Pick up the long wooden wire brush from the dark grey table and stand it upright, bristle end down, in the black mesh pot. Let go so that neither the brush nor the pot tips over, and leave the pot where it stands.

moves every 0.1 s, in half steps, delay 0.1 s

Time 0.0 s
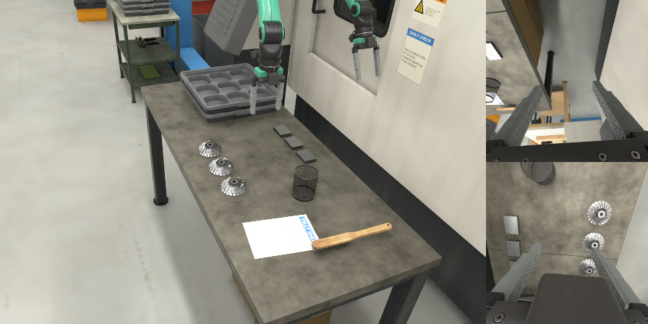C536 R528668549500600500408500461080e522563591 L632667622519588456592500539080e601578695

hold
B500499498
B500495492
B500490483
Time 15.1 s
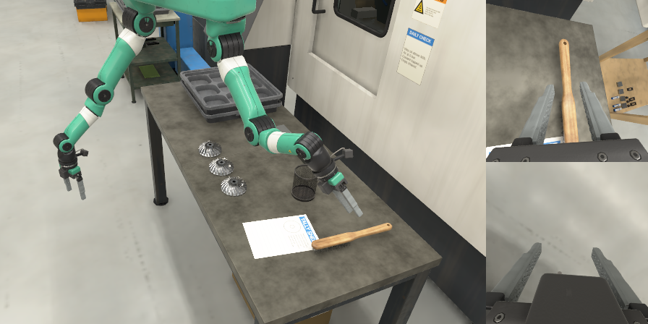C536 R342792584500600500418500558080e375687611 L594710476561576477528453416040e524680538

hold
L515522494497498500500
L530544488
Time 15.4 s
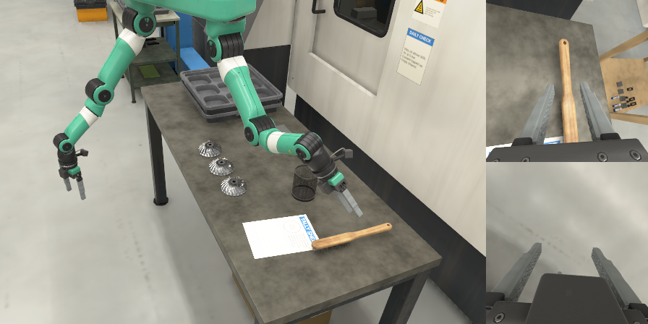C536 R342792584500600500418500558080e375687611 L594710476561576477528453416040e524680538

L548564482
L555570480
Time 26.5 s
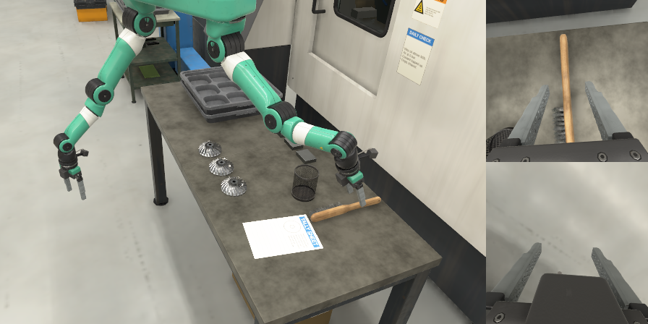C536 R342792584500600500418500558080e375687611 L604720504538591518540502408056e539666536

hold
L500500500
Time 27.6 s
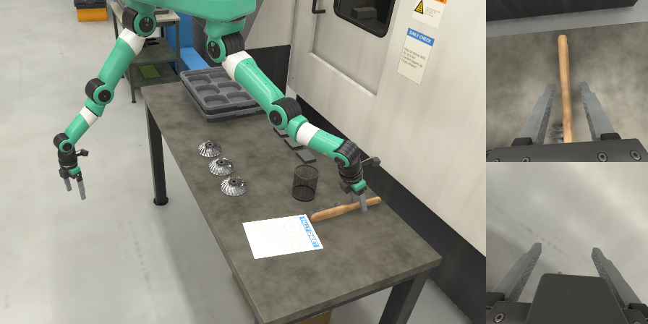C536 R342792584500600500418500558080e375687611 L608730506538591517540501408040e542663537

L504506501
hold
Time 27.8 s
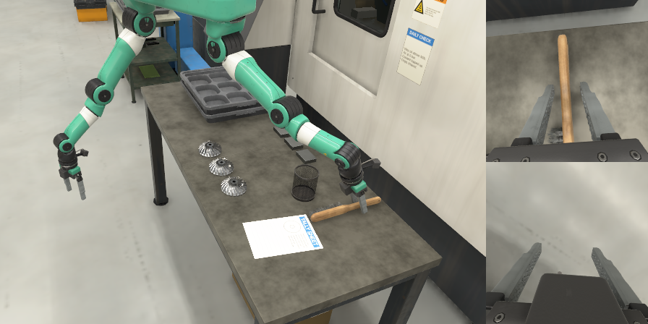C536 R342792584500600500418500558080e375687611 L609731507538591517540500408040e543661537

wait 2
L500500500499500502460
hold
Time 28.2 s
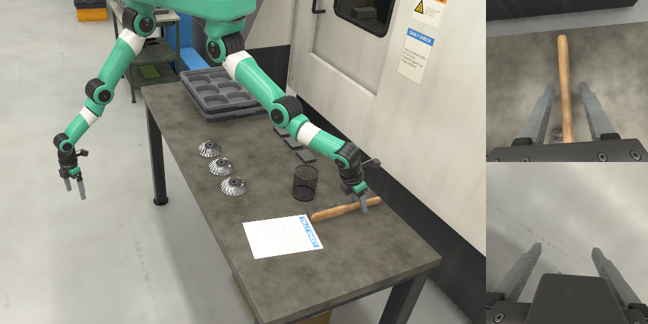C536 R342792584500600500418500558080e375687611 L609731507538591516540500408040e543661537

L500500500
hold
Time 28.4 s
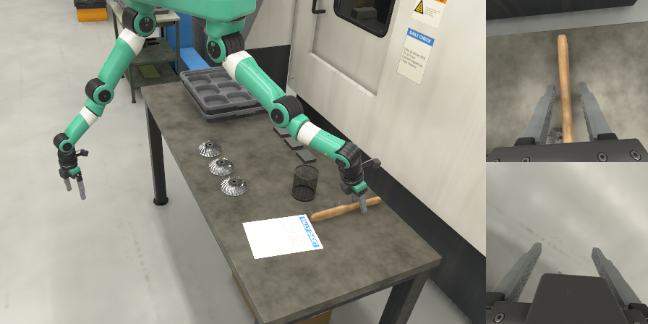C536 R342792584500600500418500558080e375687611 L609731507537591516540500408021e543661537

hold
hold
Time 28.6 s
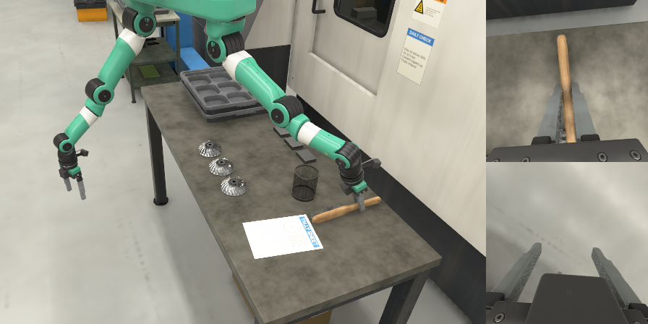C536 R342792584500600500418500558080e375687611 L609731507537591516540500408013e543661537

L503488497500500497500
L507466495
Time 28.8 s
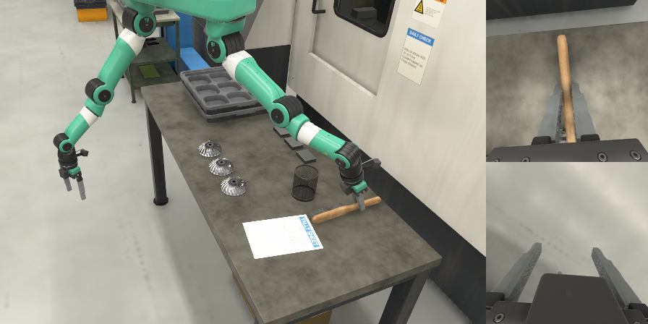C536 R342792584500600500418500558080e375687611 L609731507537591516540500408013e543662537

L516434487499500489500
L527400476498502480500
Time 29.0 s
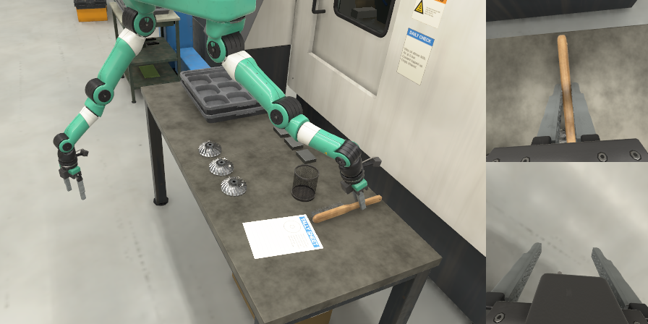C536 R342792584500600500418500558080e375687611 L609728506539591516539499408013e543662537

L536380468500504469500
L540372463501506460500
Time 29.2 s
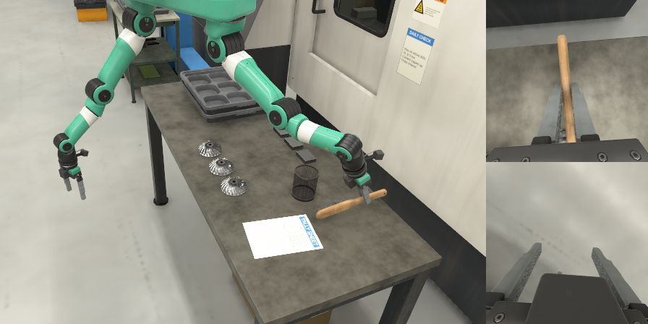C536 R342792584500600500418500558080e375687611 L613717503547587515538495408013e541663536

L535378464504506454500
L528384466506504451500
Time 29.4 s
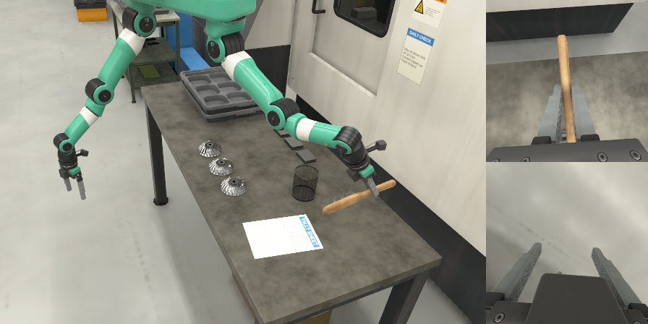C536 R342792584500600500418500558080e375687611 L616706500558580514536491407013e540663535

L517392470507504449500
L507398475509504451500
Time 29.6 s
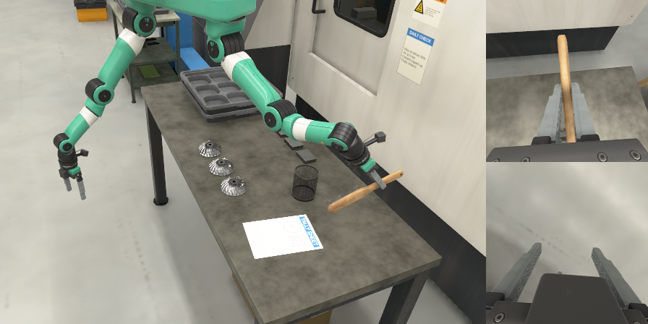C536 R342792584500600500418500558080e375687611 L618697497569571515533488406013e537664533

L497406482509504451500
L486410486512502450500
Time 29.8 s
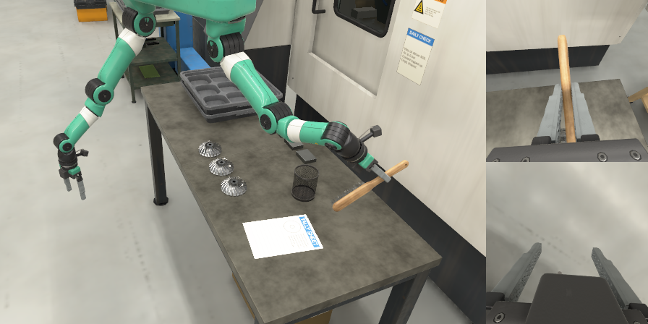C536 R342792584500600500418500558080e375687611 L618689496578560516530486406013e534666532

L475414490512502450500
L464416494512500450500
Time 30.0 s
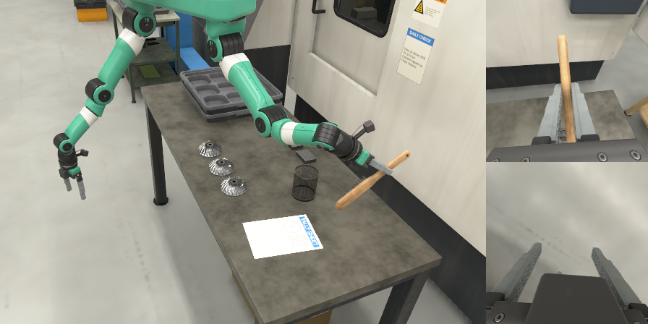C536 R342792584500600500418500558080e375687611 L617683495585551517528485405013e532667531

L453422504513500452500
L442426512513498452500
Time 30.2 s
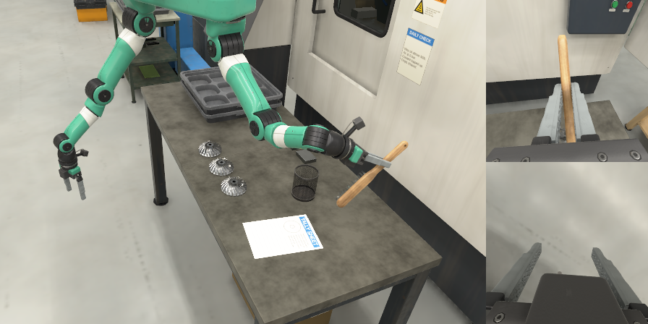C536 R342792584500600500418500558080e375687611 L613674494592534518524484404013e525672531

L431432522515498453500
L419438530516496451500
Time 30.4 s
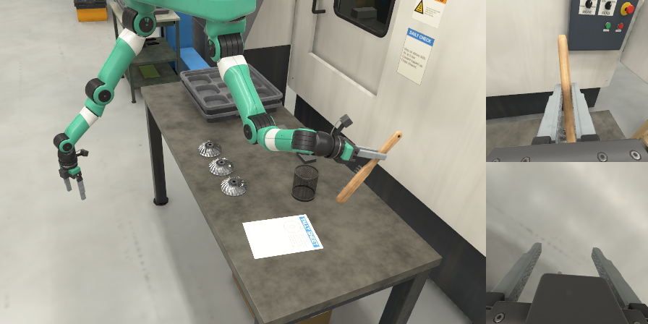C536 R342792584500600500418500558080e375687611 L607668496596520519522485404013e521677533

L410444541516494451500
L400450550516494451500
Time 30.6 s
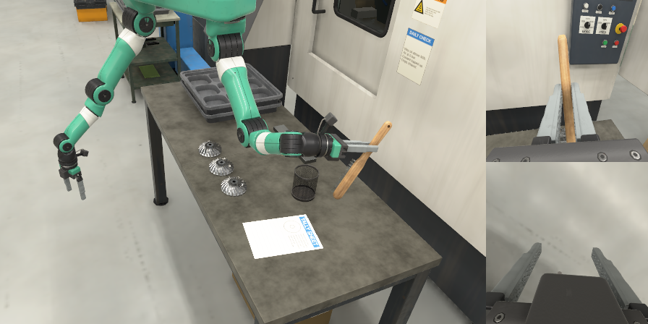C536 R342792584500600500418500558080e375687611 L602665498597510520522486403013e518680534

L393454563516492451500
L387460573518492453500
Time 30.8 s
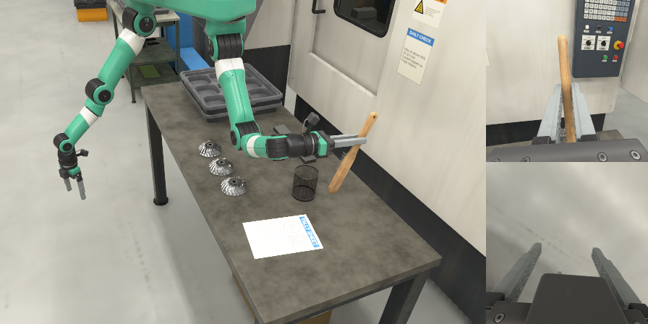C536 R342792584500600500418500558080e375687611 L591659503597491522521488403013e510688541

L387466579518490455500
L393474581517490460500
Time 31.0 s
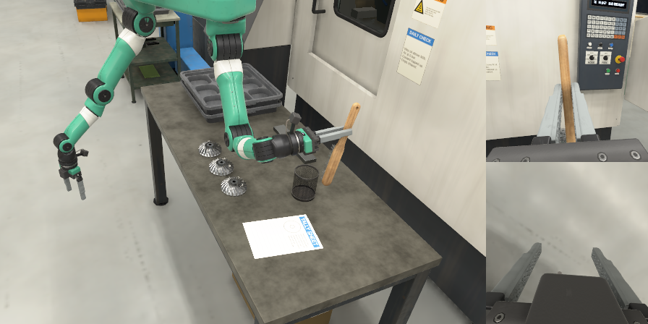C536 R342792584500600500418500558080e375687611 L581656510595478523521491403013e505694548

L408482575515492466500
L427490565511492473500
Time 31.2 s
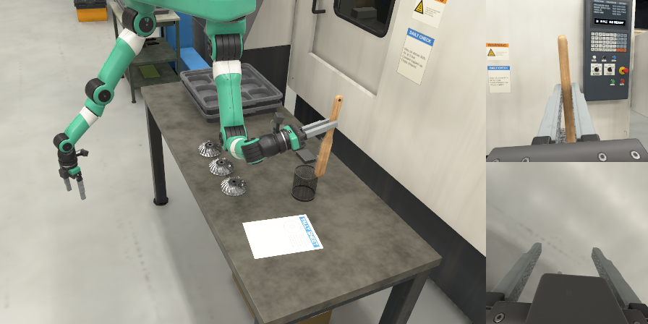C536 R342792584500600500418500558080e375687611 L573654516591467524523493403013e501698555

L451496545508494481500
L474500525
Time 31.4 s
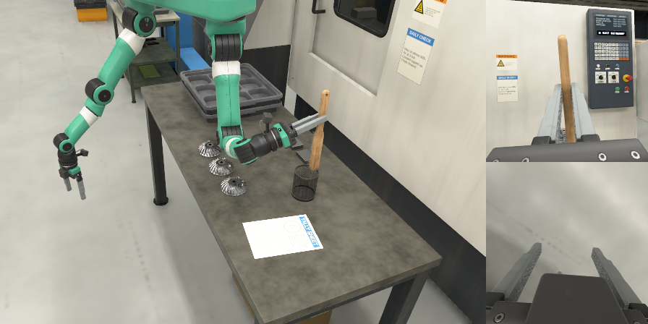C536 R342792584500600500418500558080e375687611 L568654520589461524523494403013e500699558

hold
hold
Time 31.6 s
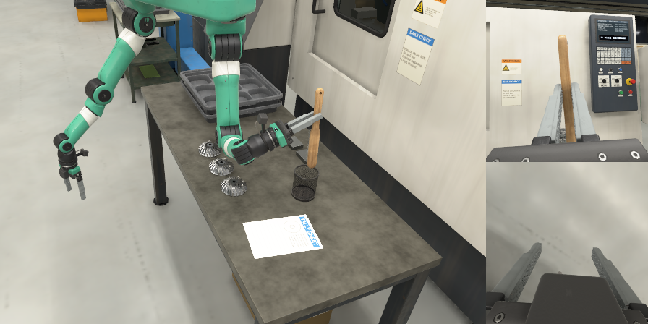C536 R342792584500600500418500558080e375687611 L566654522588458524524494403013e499700561

hold
hold
L500518503505502504500
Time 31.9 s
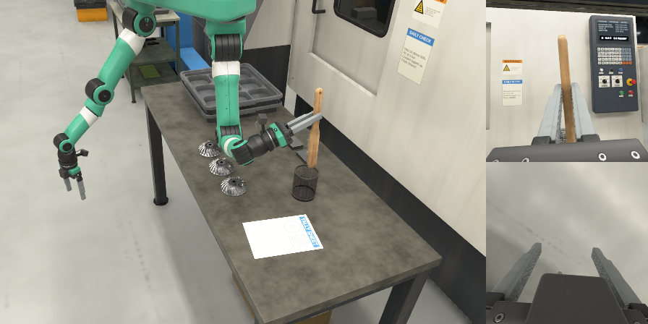C536 R342792584500600500418500558080e375687611 L566654522587458525525494403013e499700561

L499540507507502508500
L499564507
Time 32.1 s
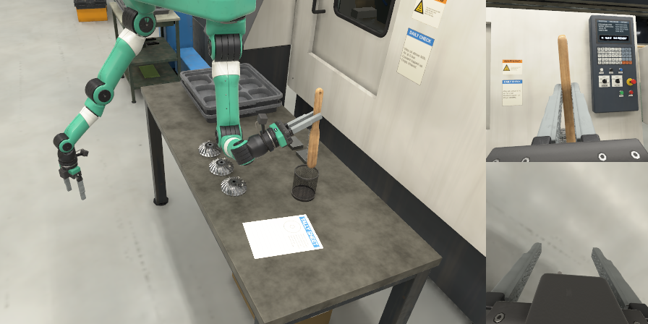C536 R342792584500600500418500558080e375687611 L566655523588459524524495403013e499701563

L499576504
L500582500
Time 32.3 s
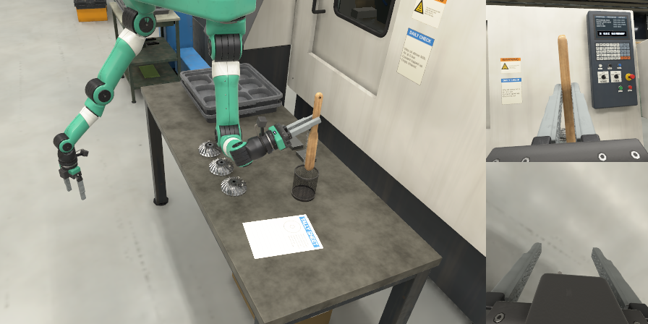C536 R342792584500600500418500558080e375687611 L566659523589460523524497403013e498701564

L501584498
L501584498
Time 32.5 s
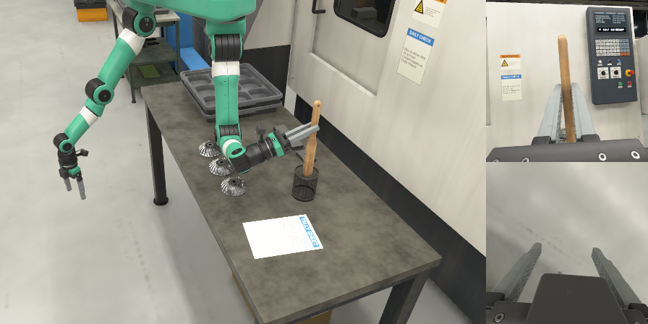C536 R342792584500600500418500558080e375687611 L566668523589460523524498403013e498702566

L501580498
L501566498
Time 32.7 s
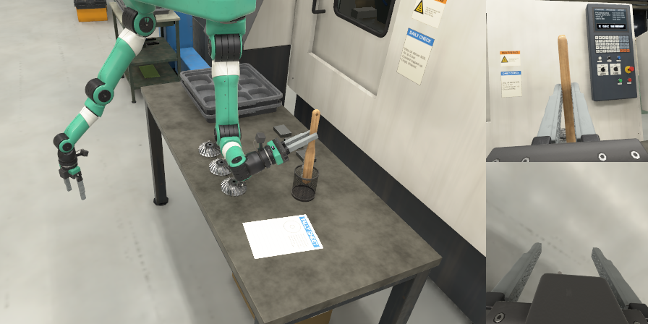C536 R342792584500600500418500558080e375687611 L566675523589460523524498403013e498702567

L501550498
L501534498
